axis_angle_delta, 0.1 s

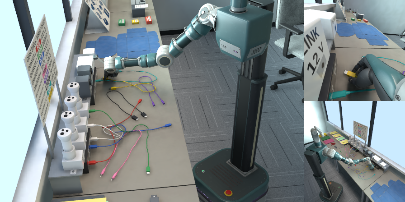R 419 -706 15, 25 -38 -89, -83 -56 0, 5, tips 16 31 125, 15 60 126, 6 43 74, -10 40 66, -21 39 60. Base. Camera 1247 1087 1168, -45 -69 -57, -82 57 -5

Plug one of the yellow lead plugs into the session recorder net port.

position: -0.1 0.1 1.0; rotation: 0.33 0.94 -0.07 0.2; gripper: 0.0; thumb: 0.0 1.1 -0.4; index: 0.2 -1.0 -0.4; middle: 0.0 0.0 -0.2; ring: 0.0 0.0 -0.2; little: 0.0 0.0 -0.2
base: 0.0 0.0 0.0
